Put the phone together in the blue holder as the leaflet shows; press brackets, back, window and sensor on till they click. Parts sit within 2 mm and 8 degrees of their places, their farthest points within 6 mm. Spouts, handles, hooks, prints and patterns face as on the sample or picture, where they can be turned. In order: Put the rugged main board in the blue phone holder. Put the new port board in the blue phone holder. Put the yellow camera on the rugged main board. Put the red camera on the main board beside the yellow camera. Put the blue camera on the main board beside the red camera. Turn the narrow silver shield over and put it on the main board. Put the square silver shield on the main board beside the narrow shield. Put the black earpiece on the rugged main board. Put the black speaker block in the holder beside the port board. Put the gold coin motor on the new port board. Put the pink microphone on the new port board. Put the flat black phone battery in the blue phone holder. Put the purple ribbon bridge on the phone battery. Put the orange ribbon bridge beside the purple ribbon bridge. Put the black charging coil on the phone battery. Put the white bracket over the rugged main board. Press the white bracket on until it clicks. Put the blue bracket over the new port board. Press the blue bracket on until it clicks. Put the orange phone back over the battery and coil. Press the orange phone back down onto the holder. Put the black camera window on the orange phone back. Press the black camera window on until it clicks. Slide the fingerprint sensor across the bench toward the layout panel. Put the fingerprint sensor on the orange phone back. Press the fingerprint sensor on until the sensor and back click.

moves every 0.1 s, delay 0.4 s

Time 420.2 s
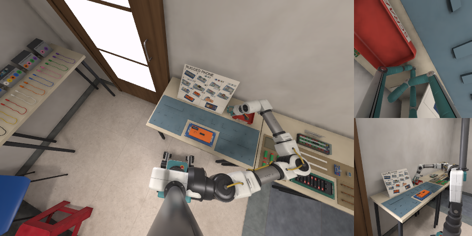C569 R614733351499595530401502490029t500491699i462478622m492504700e642656245

R493500489498501494500m503502500
R493500491497501493500m504502499
R494500493497501494500
R496500495498501496500m503502499
Rm501502500
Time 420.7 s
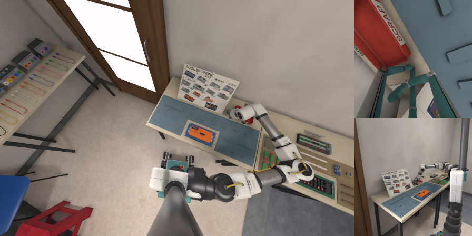C569 R612733348509592537401512492028t500491700i462478622m492504700e643656240

Rm499502501
Rm498502502
Rm497502503
Rm497502503
Rm496501503
